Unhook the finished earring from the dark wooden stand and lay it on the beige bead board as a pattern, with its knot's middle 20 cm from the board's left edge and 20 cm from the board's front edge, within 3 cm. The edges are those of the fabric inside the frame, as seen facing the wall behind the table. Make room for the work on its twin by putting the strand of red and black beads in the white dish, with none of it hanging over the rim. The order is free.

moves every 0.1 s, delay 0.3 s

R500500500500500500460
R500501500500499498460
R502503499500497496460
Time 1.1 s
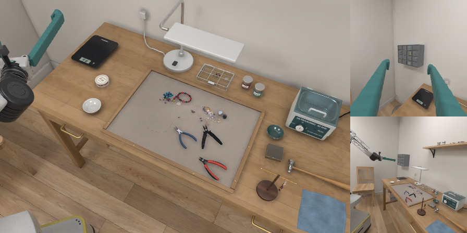C555 R364651460476507597597511523190e334567270

R504506499500494492500
R506509499499491488460
R508512499499489485460
R509513499499488483460
R509514499499488483460
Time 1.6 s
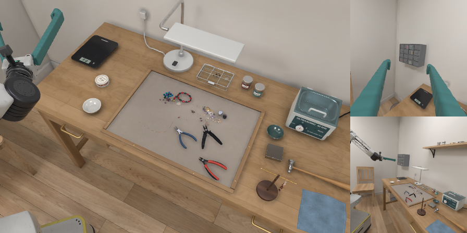C555 R365652459471509595596503528177e335567272

R510514498499488484460
R511516498499488484460
R511517499500488484460
R512516498500488484462
R513516498500488484500
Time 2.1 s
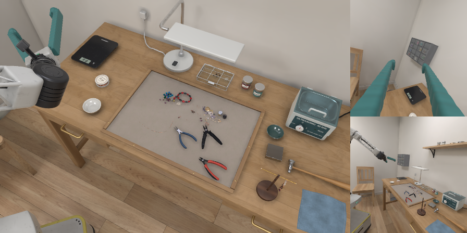C555 R370660459456522587584476548132e344568282

R513516498499487484500
R514516498499487484500
R514516498500487484500
R514516498500487485500
R514516498500487485500
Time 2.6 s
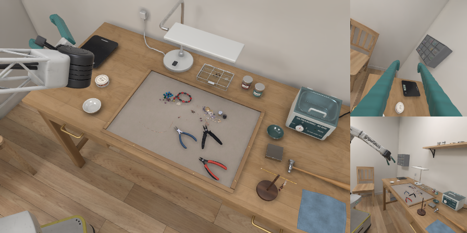C555 R376668458446536576561455565090e355570292

R515516498500487485500
R515515498500486485500
R516515499500486485500
R517515499500486486500
R517515498500486486500
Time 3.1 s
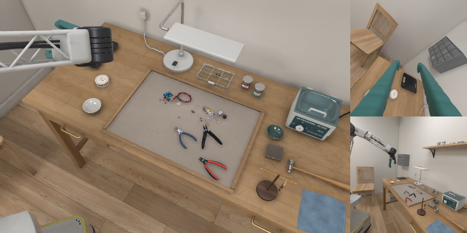C555 R384677457441552563529441576090e364573302

R518515498500485486500
R517514498500485486500
R518515499500485487500
R518514499500485487500
R519514499499484487500
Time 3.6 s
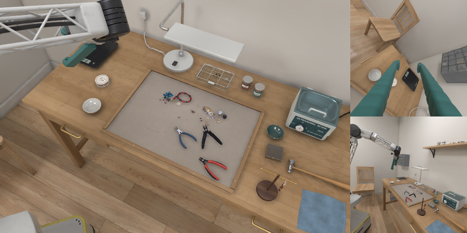C555 R393684456442567547493438578090e372577313

R519514499499484487500
R520515499499484488500
R521514499499484488500
R522514500498483489500
R521513500498483489500
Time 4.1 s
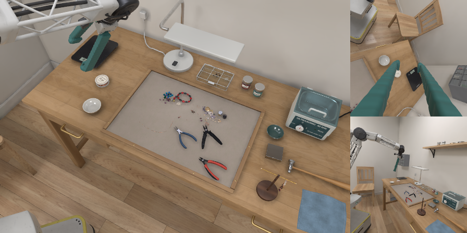C555 R403692456448580530457445571090e378582324

R522514500497483489500
R522513499497483489500
R524515500497483489500
R523513500497483490500
R524513501496483490500
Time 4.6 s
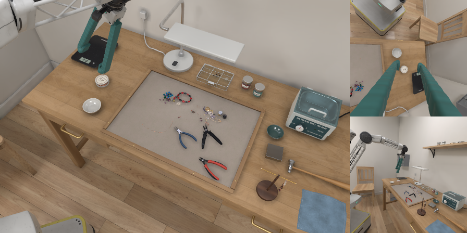C555 R414699455458590513428458555090e383588337

R525514500495483490500
R526514501494482490500
R527513501494482491500
R527514502494482491500
R528513501493483491500
